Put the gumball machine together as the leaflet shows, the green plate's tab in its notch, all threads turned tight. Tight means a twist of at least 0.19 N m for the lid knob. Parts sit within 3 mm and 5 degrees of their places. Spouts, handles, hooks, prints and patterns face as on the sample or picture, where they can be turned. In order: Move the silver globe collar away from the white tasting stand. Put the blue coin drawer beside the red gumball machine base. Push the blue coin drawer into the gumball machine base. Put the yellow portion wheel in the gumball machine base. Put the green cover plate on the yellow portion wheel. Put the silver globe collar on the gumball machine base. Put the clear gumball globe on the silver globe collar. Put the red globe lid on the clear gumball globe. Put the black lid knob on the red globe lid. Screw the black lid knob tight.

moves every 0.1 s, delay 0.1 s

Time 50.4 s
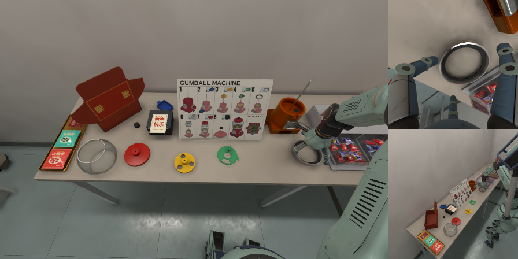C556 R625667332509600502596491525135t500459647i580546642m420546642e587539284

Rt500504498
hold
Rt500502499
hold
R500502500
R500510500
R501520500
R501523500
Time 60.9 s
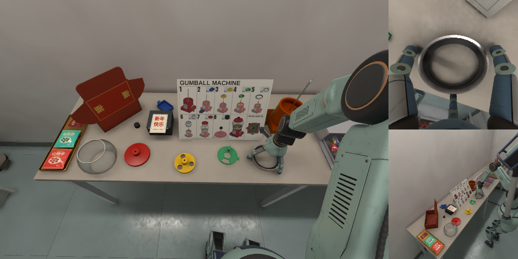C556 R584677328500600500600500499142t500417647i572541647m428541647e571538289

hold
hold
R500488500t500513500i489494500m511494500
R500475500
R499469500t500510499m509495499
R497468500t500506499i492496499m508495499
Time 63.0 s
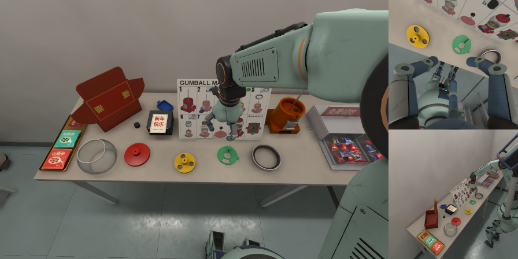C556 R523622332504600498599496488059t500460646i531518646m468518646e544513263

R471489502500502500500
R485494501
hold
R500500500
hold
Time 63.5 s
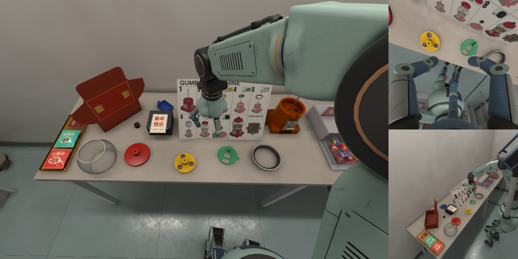C556 R513618332504600498599496486066t500459646i535521646m465520646e540514264

hold
B505504504
B514511510
R499502502499500500500 B523518517
B532525523
B538529528
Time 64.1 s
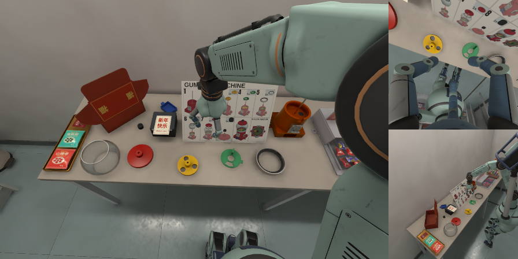C556 R513618332504600498599496486066t500459646i535521646m465520646e539514264

B541532530
B542534531
B542534531
B538531529
B532526525
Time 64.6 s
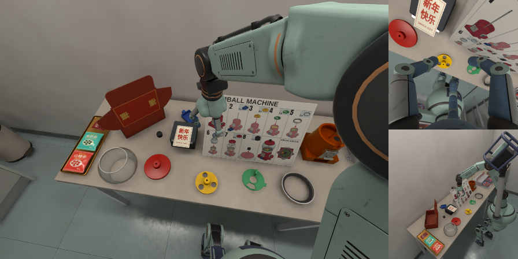C556 R513619332504600497599496486066t500459646i535521646m465520646e540514263

B526520520
B517513513
R501499499 B508506506
hold
hold
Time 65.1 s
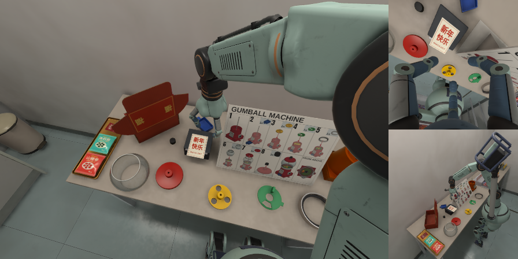C556 R513619332504600497599495486066t500459646i535521646m465520646e540514263

hold
hold
hold
hold
hold
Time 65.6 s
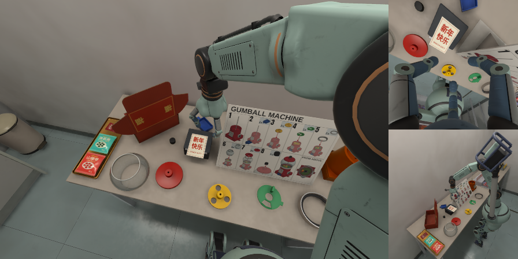C556 R513619332504600497599496486066t500459646i535521646m465520646e540514264

R500487502500502500500
R500475505499503499500
R502473513499504499500
R503479524499504499500
R503494535499503499500
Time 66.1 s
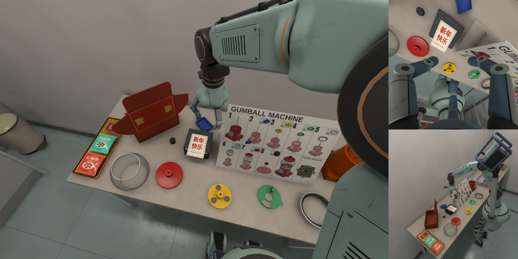C556 R514609337505600496598495481066t500459646i535521646m465520646e540514264

R503510542499503499500
R503523545500503499500
R503531544500503499500
R500538541500503499500
R497543537500504499500
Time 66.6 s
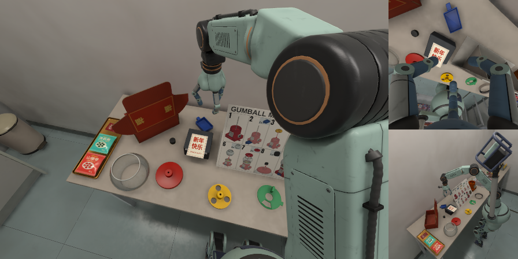C556 R515618359506600493597493475066t500459646i535521646m465520646e536528282

R493547529500504499500
R490550523500504499500
R487551516500504499500
R484553511500504499500
R483552508500504499500
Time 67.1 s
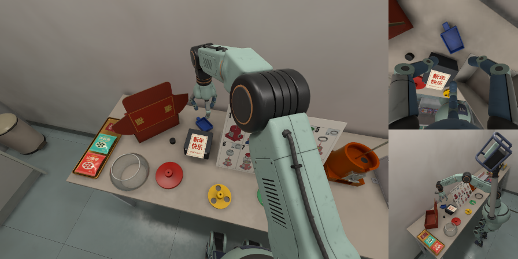C556 R510644372508599491594490468066t500459646i535521646m465520646e530551299

R484549506500504499500
R489538504500505500500
R494525502500505500500
R498512501
R499504500
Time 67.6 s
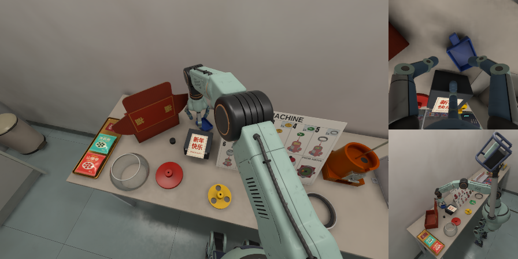C556 R504665374508599489591488461066t500459646i535521646m465520646e525570305

R500500500500500500500
R500500500
hold
Rt500510501i510506501m508496501
Rt500511501i513507501
Rt500509500i513507500m508495500
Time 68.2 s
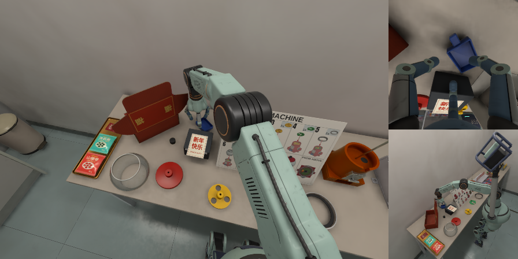C556 R504665375508599489591488460064t500463647i539523647m468519647e525571305

Ri514508499
Ri511506499
Ri509505500
Ri506504500
Ri505503500
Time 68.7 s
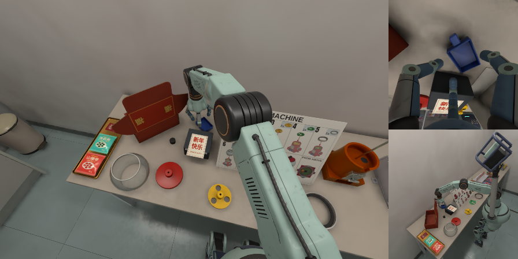C556 R504665375508599489591488460069t500469647i557533647m474515646e525571305

Ri505503500
Ri504502500
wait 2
R500511501
R500522502
R500525502
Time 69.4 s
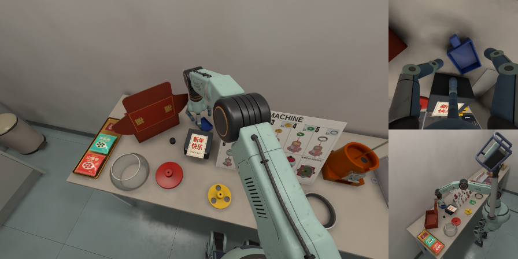C556 R504669375508599489591488460073t500470647i563536647m474515646e525572306

R500520501
R500512500
R500504500
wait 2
Rt500511500i486492501m510495500
hold
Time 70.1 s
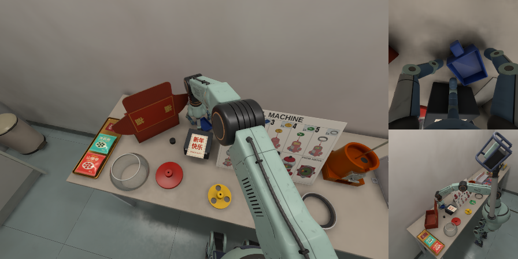C556 R504676375508599489591488460073t500470647i563536647m474515646e524578307

Ri487493501
Rt500505500i488493500m504497500
Rt500507499i485491500m506497500
Rt500509498m507497499
Rt500511497m509497498
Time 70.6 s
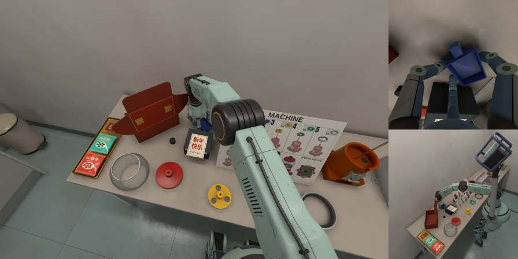C556 R504676375508599489591488460053t500479648i552531647m481510647e524578307

Rt500512495m510498496
Rt500511494m509500495
Rm507502496
hold
hold
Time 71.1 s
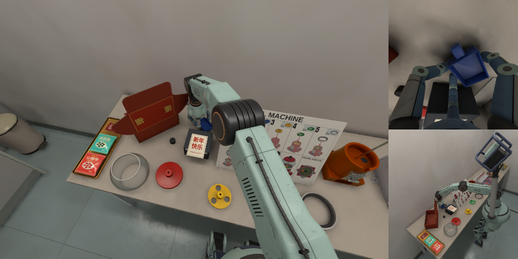C556 R504676375508599489591488460048t500484645i554534647m487508645e524578307

R500489500500499500500
R501478500500497500500
R503474499500495500500
R506472498500493500500
R511463496500491501500
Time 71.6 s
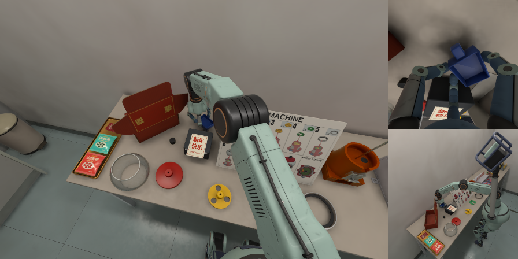C556 R505668375508599490593488464048t500485645i554534647m487509645e525572306

R515454495501489501500
R517450495501487501500
R518449495500487501500
R518449494500487500500
R518450494500487500500
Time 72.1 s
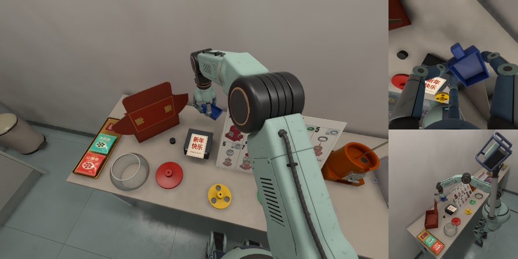C556 R513644373508599493598491485048t500485645i554534647m487509645e531552299

R519449493500487501500
R520450492500487501500
R524454488500486501500
R528458484500484501500
R532462478500483502500
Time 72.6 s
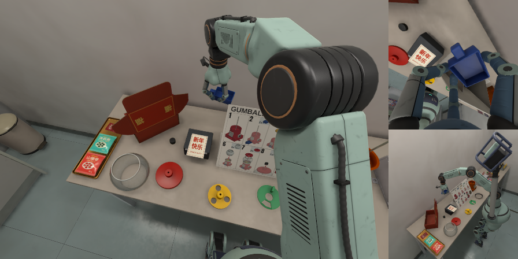C556 R524617368508600496599493510048t500485645i554534647m487509645e538534288

R535468474500483502500
R537476470500483501500
R538482467500483501500
R539488465499484501500
R540492464499484501500
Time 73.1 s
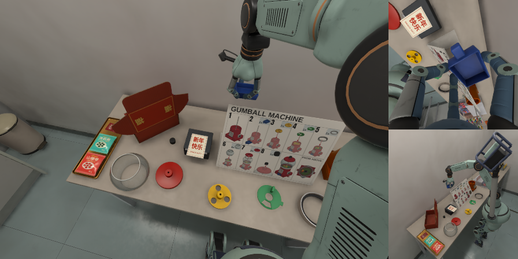C556 R543601353505600500591496541048t500485645i554534647m487509645e548517270

R539496464499484502500
R539499463499484502500
R539502462499485501500
R539504462499486500500
R538507462499486501500
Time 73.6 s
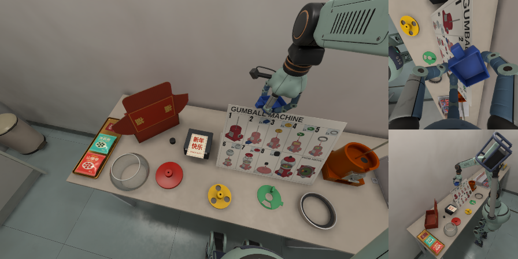C556 R564600333501600500575499566048t500485645i554534647m487509645e555508252

R537508462499486501500
R538510462498486500500
R537511462498487500500
R537512462499487501500
R537513463499487501500
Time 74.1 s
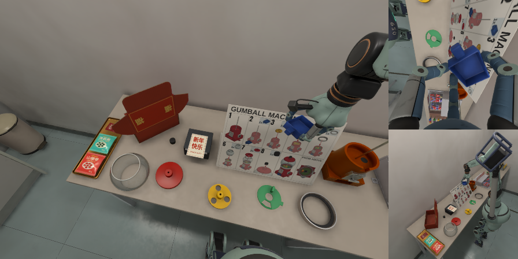C556 R585605312499600499555501583048t500485645i554534647m487509645e556504240

R537514464498487500500
R538515464498486500500
R538516466498486500500
R539517465498486500500
R539517467498487500500
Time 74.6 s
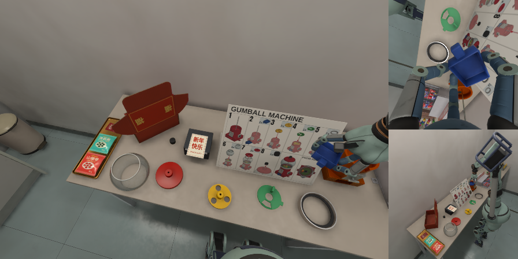C556 R605613292497600497532504595048t500485645i554534647m487509645e559504238

R540519468498486500500
R541521471498486500500
R541524472498486500500
R542526476498485500500
R542529479498485500500
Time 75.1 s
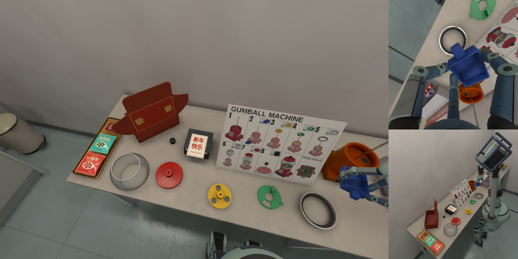C556 R626623275497600494507506600048t500485645i554534647m487509645e570507243

R541533486498485500500
R540536494498486500500
R537539506498487499500
R533542515498488499500
R529543521499489499500
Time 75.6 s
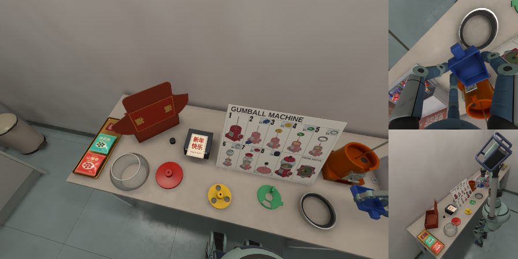C556 R647641269498600490481509598048t500485645i554534647m487509645e592518251

R527543523499490499500
R525543523499491500500
R522541522500492500500
R516532517500494499500
R509522512
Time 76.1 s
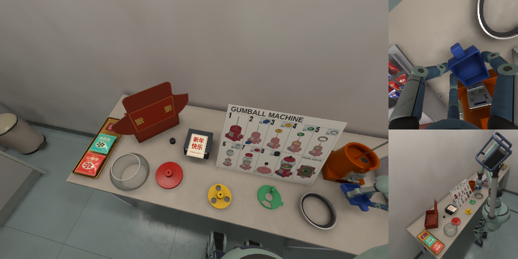C556 R661664279499599488463511592048t500485645i554534647m487509645e609537262

R504512507
hold
hold
R500500500
R500500500500499500500
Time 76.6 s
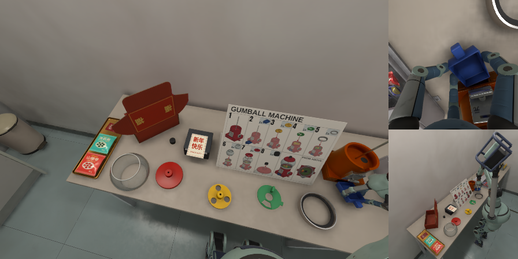C556 R664670282500599488461511591048t500485645i554534647m487509645e613543265

hold
hold
R499501500501501501500
R499503498501502502500
R499504497501502503500
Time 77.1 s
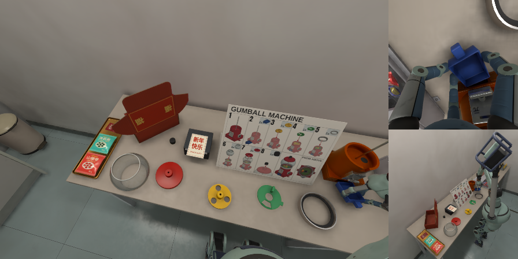C556 R664670282499599488461510592048t500485645i554534647m487509645e613543264

R499503500500502503500
R500502502
R500501503
R500500503
R501499503
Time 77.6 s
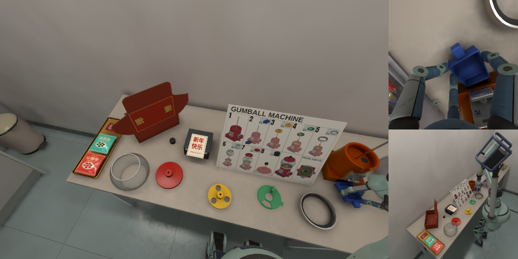C556 R664672283496599488463509592048t500485645i554534647m487509645e614545264

R501498502
R500497501501500500500
R500497500502500500500
R500499499504500500500
R500500499506500499500
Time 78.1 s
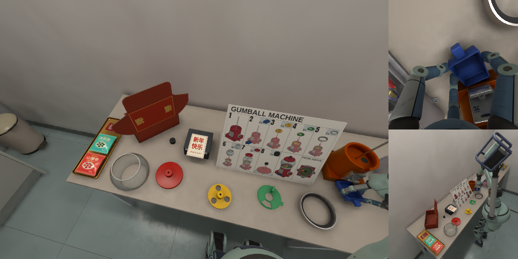C556 R664671283496599491463507593048t500485645i554534647m487509645e614544264

R501502499508500499500
R501504498510500499500
R501505499510499499500
R502505499509500500500
R503505499508501500500
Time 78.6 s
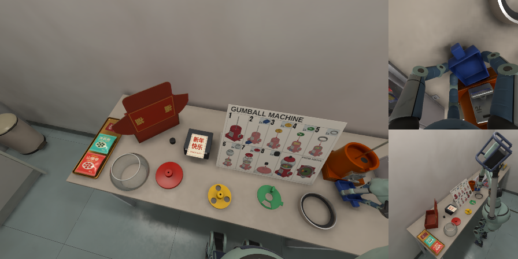C556 R664673283498600506462493592048t500485645i555534647m487509645e615542260

R503504499507501499500
R501504500504502499500
R499503501502505500500
R498502503501507500500
R498500504500507500500
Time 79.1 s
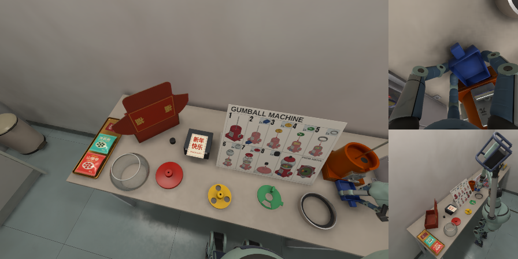C556 R665675284499599515468486594048t500485645i556533647m488509645e617543258

R498500505500506500500
R498500506
R498500506
R498500504
hold
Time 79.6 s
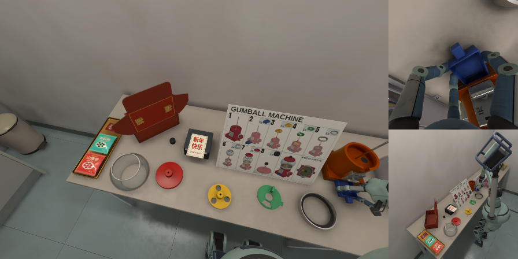C556 R664675286500599515474486595047t500485645i555533647m488509645e616543259

hold
hold
Rt500491500i508504500m491505500
Rt500486499m492505498
Ri509505499m492505498
Rt500494500i505503499m495503500
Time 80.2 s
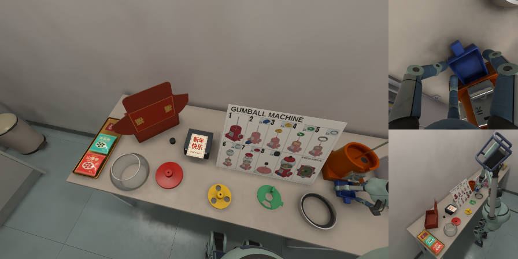C556 R664675287500599515474486595062t500476644i561536647m482512643e616543260

Rt500502502i500499500m499500503
Rt500505502m501498503
hold
Rt500503501m501498501
Rt500501501i499499500
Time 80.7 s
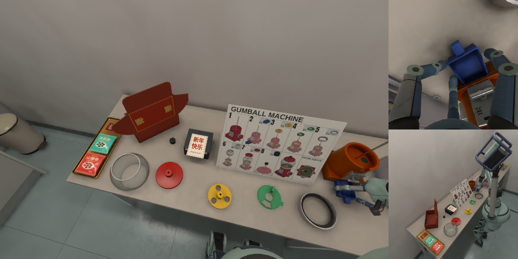C556 R664675287500599515474486595063t500477646i562536647m480512646e616543260

hold
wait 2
R498501489500503499500
R497501476499506499500
R500501466499509499500
R505501462499512498500
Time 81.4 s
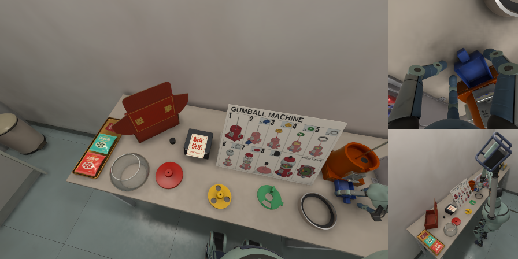C556 R663675280502599514479486597062t500477647i561536647m480512646e616541258

R511501466499511498500
R515501476499509499500
R513501491
R509500502499502500500
R506500509
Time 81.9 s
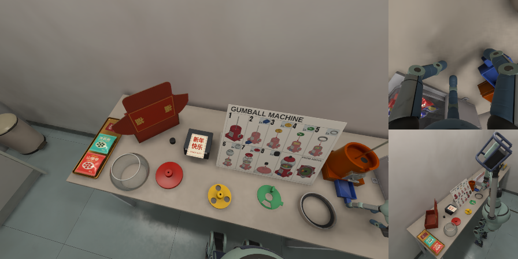C556 R669676268506599513495488599062t500477647i561536647m480511646e619540251

R504500511
R503500513
R503500515
R503500515i497505500
R503500515i497505499
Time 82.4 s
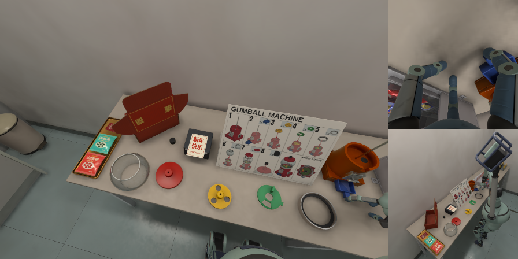C556 R671676274506599512495488599062t500477647i562534647m480511646e619542254

R503500515i497506499
R503500514i499501499
R503500514i502498500
R503500513i503495501
R502500508i504495501
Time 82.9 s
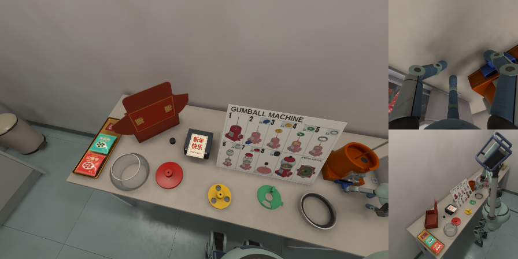C556 R673675282506599512495488599062t500477647i560537646m480511646e618545257

Ri502497501
Ri499500500
hold
Ri499502500
R500500502i500501500
R501500505
R501500506
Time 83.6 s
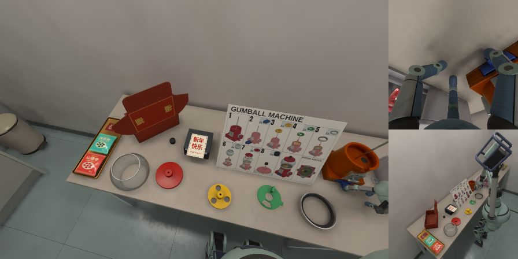C556 R673676283506599512495488599062t500477647i562535647m480511646e618545259

R501500506
R501500506i499503500
R501500506i498506499
R500500499i497512498
R500501497i498516497
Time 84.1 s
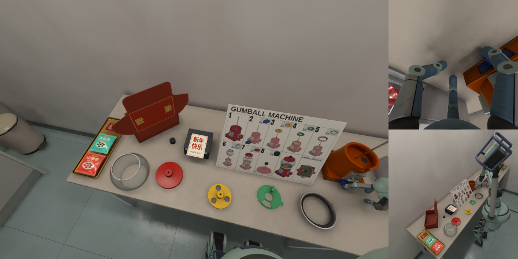C556 R674675286506599512494488599061t500477647i562529647m480511646e618546260

Ri500517497
Ri500518497
Ri501518498
Ri500517498
R500497500t500497500i489493500m498502500
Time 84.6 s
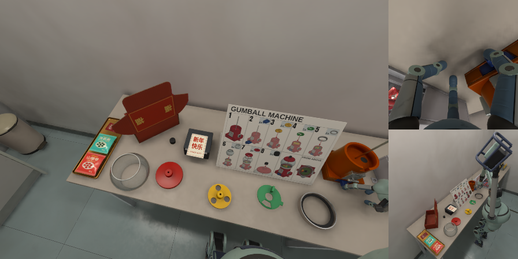C556 R673676285506599512493489599062t500477647i561536647m480511646e618546259

R498493493501503500500i491494500
R496485490501504500500i491494500
R494476493501505500500i491493500
R489468498501506500500i490494500m499500500
R483463501502508501500i490494500
